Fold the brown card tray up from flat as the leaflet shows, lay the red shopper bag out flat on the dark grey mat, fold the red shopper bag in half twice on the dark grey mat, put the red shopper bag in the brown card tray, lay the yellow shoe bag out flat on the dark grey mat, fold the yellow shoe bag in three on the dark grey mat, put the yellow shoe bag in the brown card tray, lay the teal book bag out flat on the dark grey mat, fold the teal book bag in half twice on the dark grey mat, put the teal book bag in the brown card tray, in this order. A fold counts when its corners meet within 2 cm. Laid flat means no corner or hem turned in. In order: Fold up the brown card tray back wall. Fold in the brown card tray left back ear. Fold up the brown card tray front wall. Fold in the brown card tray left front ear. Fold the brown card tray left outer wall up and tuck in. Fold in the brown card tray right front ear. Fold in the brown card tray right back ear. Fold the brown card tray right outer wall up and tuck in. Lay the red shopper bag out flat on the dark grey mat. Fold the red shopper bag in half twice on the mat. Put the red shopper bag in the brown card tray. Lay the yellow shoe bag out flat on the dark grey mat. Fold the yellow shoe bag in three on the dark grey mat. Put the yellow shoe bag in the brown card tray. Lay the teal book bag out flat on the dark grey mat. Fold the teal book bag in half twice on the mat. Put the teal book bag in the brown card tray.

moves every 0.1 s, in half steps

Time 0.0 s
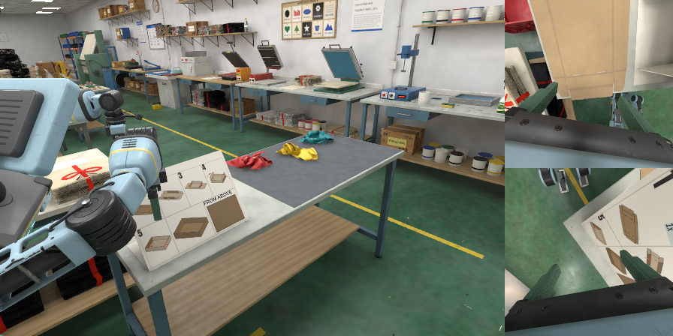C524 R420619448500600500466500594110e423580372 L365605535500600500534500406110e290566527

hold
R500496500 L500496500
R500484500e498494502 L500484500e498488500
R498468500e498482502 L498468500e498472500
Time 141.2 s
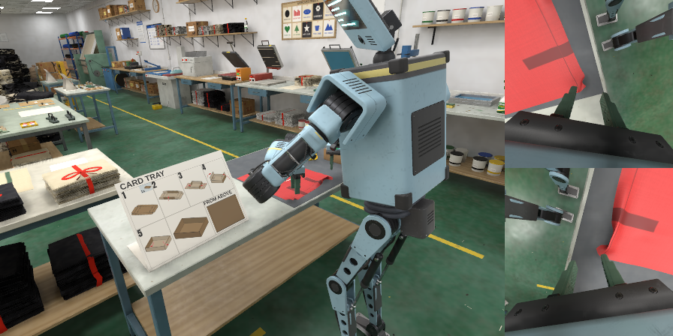C524 R595656589500600501406499534044e656593636 L537655539500600501518501402044e501614472

R500488500 L500486502
hold
L500500500
R495498505500502500500 L495498505500498500500
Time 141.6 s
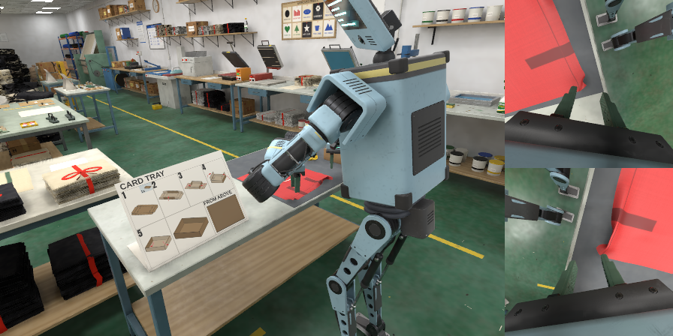C524 R596656589500600500406500534044e656592636 L537654539500600500518500402044e500613472

R468486533500514502500 L475490536502486502500
R438476564503526505500 L453478569505474503500e486486550
R425470579503532505500 L440472586505468503500e478474562
R425470581503532505500 L438472586505468503500e486480560
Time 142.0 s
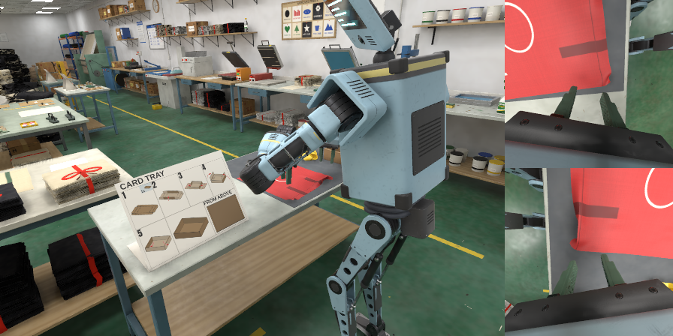C524 R582650603497600502414496552044e653589637 L526650554498600503537504407044e498611481

R427468581504532507500 L440474584507468503500
R428470578504532507500 L439474582507468503500
R426474579503534505500 L436476583507468503500
R427480581501534506500 L433482581504468501500
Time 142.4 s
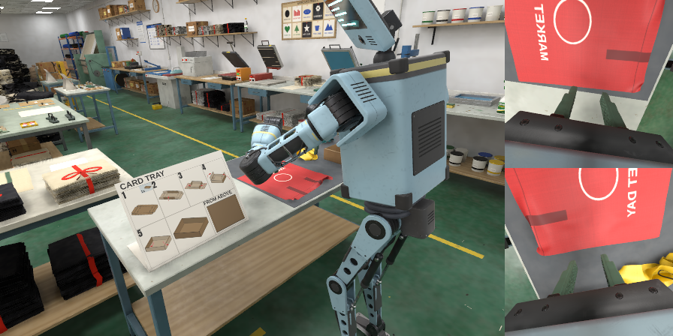C524 R566644620494600506430492571044e646585637 L513644572495600506558508419044e497608494

R429488580498534509500 L430488576504470499500
R429492582496534509500 L425492573504470497500
R429498580492534510500 L421498572503470495500
R429504580490534510500 L419502570503472493500
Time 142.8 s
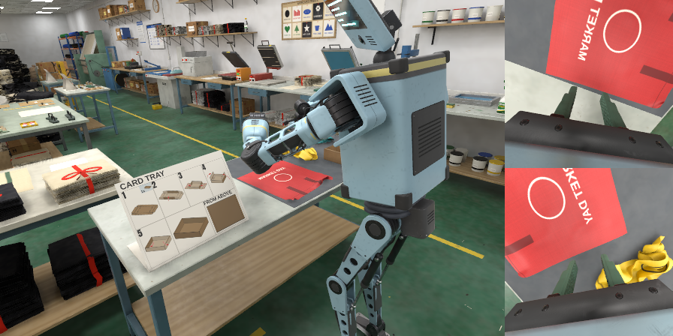C524 R551643638489599502452493587044e636584635 L497643589498600507575506434044e499604507

R435508579490532510500 L420506566503474493500
R436508577490532510500 L421508561501474494503
R448508562491526508500 L437508550501478496500
R461508547495520507500 L452506536502484498500
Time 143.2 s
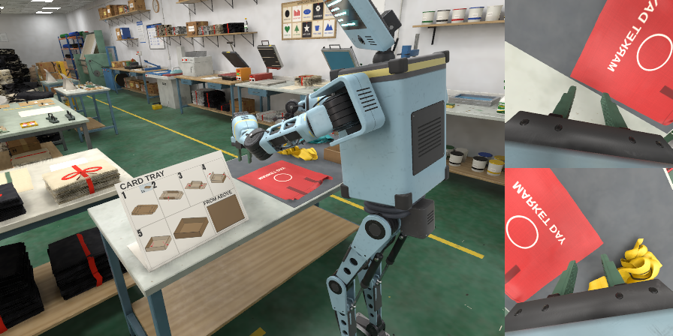C524 R538645653483599497472498596044e622583630 L482644601502600507586502449047e502596522

R467506538497516507500 L461504529502488498500
R468504535497514505500 L461502529502488498500
R474504530496512503500 L466504525502490498500
R485504517 L480502514500494500500
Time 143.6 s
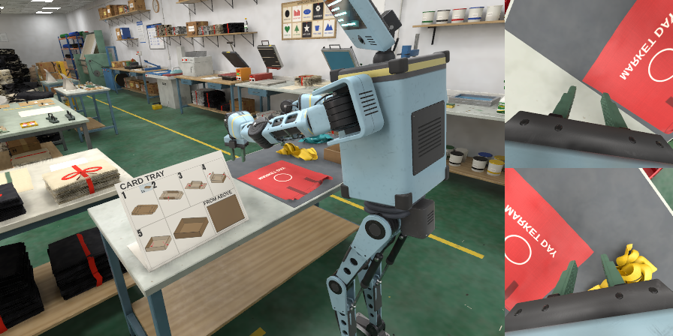C524 R533646660480598496482500598044e609580622 L474645606504600508590500456047e506588532

R495502505500502502500
hold
hold
R502506500e503504505 L500508500
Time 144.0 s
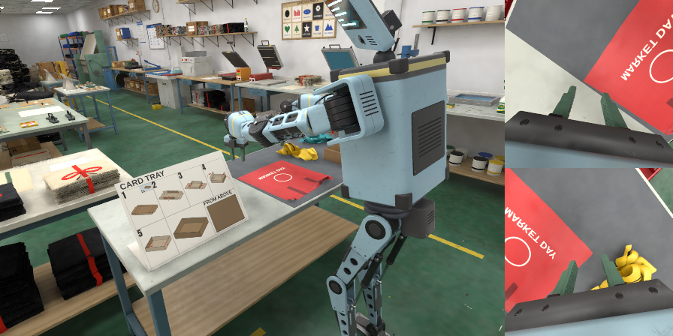C524 R532646660479598496482500598044e608580621 L474645607503600508590500456047e507587533

R502530498498500498500e508522519 L502530498498500498500e496536499
R504552497497500496500e519548541 L505552495497500496500e487576495
R502560498e527562554 L504562497e482598492
R497538505e527552554 L496540503e482588492
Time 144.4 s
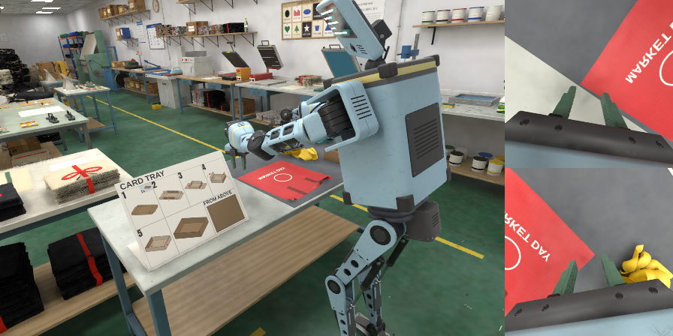C524 R533657659481598495482502598044e612589628 L475656606505600506590498456047e505601532

R497522505e524542546 L497520505e485574495
R498510502502500502500e520534539 L498510502502500502500e487562497
R495488505503500504500e515508523 L497492505503500504500e494530499
L496488503
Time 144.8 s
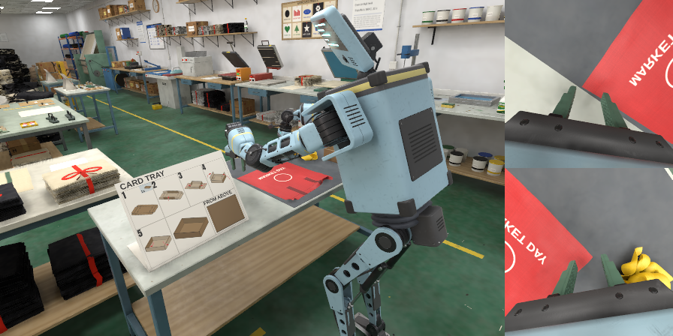C524 R532658660479598497482499598044e616595636 L474657607503600508590501456047e502614531

R500498500
hold
hold
R502528498497512496500 L498528502492492500500
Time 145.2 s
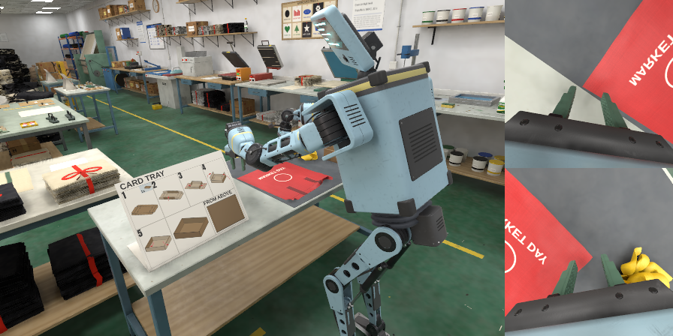C524 R532658660479598497482500598044e616595636 L474657607503600508590500456047e502614531

R501552496495522495500 L495552505485484499500
R501556496497520495500 L495556505488484500500
R500544500499512496500 L496546501492490502500
R502536498498506498500 L498534498
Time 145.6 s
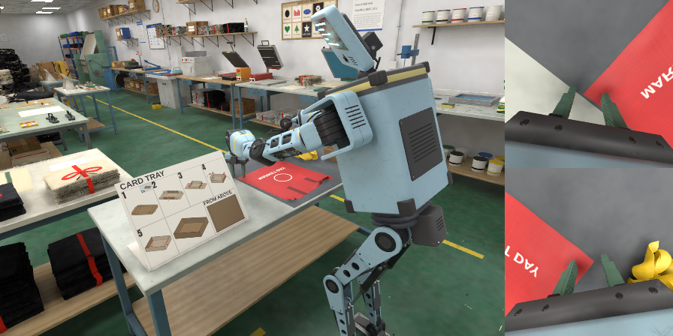C524 R533670660483598496496503600044e612599632 L473669607503600499594497466047e506611538

R502524498 L500522500
R500510500500500500500
L500510500
hold
hold
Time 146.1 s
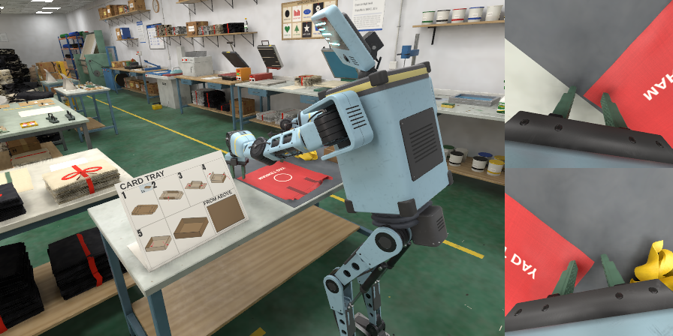C524 R533670660483598497497503600044e611600631 L473669607503600499594497466047e507610539

R500510492500500500486 L508510498500500498484
R501510484500500500471 L516510497500500498468
R500510482 L521510494
R500510488500500500490 L517510494500500500469
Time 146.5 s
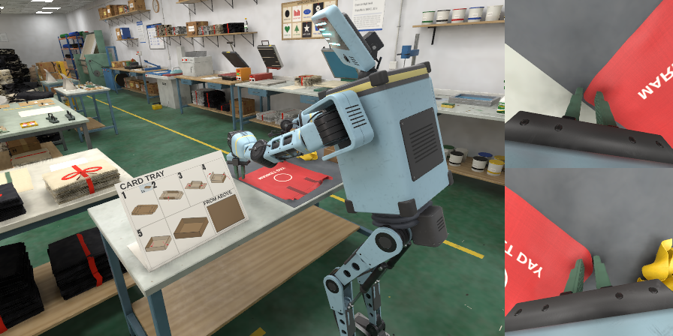C524 R533670656483598496496503600016e613601632 L476669606503600499594497466016e507613537

R500510490500500500492 L511510496
R501510484500500500492 L513510495
R502510489 L513510493
R501506494500500498495 L509506496
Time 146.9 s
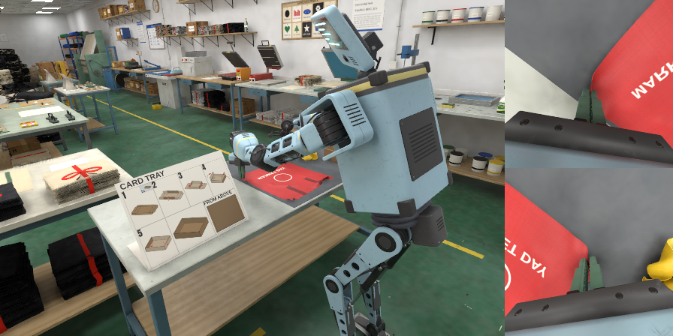C524 R533670654482598497497503600005e615601633 L478669606502600500594498466002e507616535

R501484496 L505484497
R499458496 L504458497
R500438500 L498438500
R500442500 L500442500
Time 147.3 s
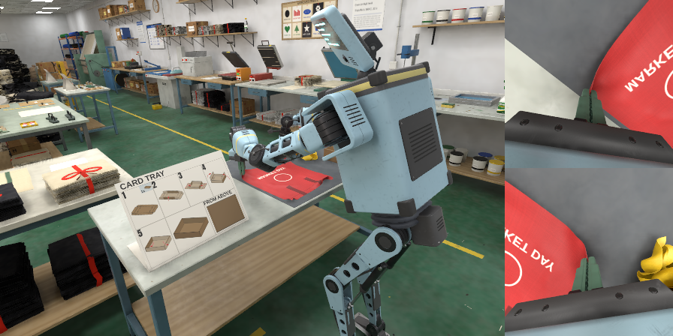C524 R533662654483599497497503600002e616597635 L479662606503600499594497466002e505615534

R500466500 L500466500
L500490500
hold
hold
